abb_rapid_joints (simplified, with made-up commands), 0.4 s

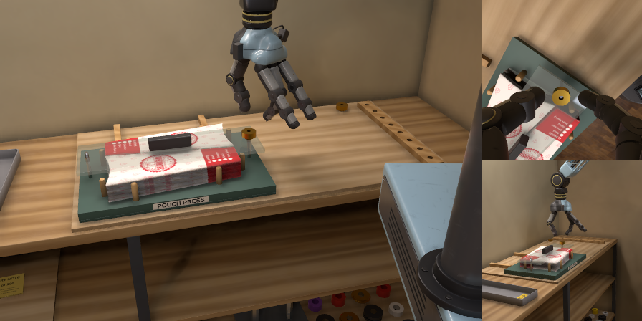R joints -63 40 -34 102 30 47 145, 588 412 145, 0 0 -100, -65 -76 0, 43, tips 0 -34 176, 30 120 161, 0 32 178, -30 123 158. Torso joints 569. Camera -432 396 582, 87 4 -49, 4 -100 -1
MoveAbsJ [-62.8,40.0,-34.0,102.1,29.7,46.9,144.7], v10, fine, tool0;
g_MoveTo 42.7;
Set_thumb [0.0,-33.9,175.9];
Set_index [30.3,120.3,160.7];
Set_middle [0.0,32.0,177.9];
Set_ring [-30.3,123.3,158.3];
Set_torso [569.3];

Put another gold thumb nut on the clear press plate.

MoveAbsJ [-52.3,38.6,-24.8,100.1,21.6,45.4,110.0], v150, fine, tool0;
g_MoveTo 42.9;
Set_thumb [0.0,-34.1,176.2];
Set_index [30.3,123.8,157.6];
Set_middle [0.0,32.2,177.8];
Set_ring [-30.3,124.8,156.8];
